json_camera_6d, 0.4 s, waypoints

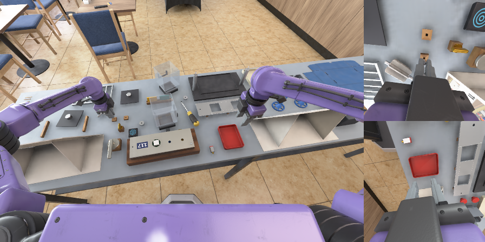R 253 -8 598, 0 53 85, -18 -83 53, 34. L -382 -33 773, 0 54 84, 8 84 -54, 8. Base. Head 0 57. Camera 683, 0 -54 -84
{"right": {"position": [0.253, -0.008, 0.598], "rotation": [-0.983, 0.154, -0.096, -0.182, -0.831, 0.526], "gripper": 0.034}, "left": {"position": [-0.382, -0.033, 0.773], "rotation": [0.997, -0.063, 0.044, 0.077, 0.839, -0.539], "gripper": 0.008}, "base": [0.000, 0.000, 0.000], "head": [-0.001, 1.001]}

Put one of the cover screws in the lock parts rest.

{"right": {"position": [0.253, -0.008, 0.598], "rotation": [-0.983, 0.154, -0.097, -0.182, -0.831, 0.526], "gripper": 0.034}, "left": {"position": [-0.382, -0.033, 0.774], "rotation": [0.998, -0.058, 0.039, 0.070, 0.843, -0.533], "gripper": 0.000}, "base": [0.000, 0.000, 0.000], "head": [0.000, 0.999]}
